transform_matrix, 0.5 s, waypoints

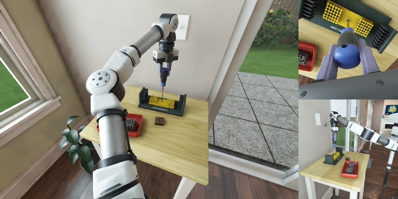R 789 -238 217, 0 -1 -100, 10 -99 1, 32. Base. Head -14 38. Camera 253 -21 503, 76 -19 -62, -25 -97 0
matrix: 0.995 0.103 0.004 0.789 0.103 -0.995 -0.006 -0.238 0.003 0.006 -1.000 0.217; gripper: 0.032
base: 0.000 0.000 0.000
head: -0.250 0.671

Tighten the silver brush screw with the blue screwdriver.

matrix: 0.656 0.754 0.006 0.789 0.754 -0.656 -0.006 -0.239 -0.001 0.008 -1.000 0.221; gripper: 0.022
head: -0.248 0.671
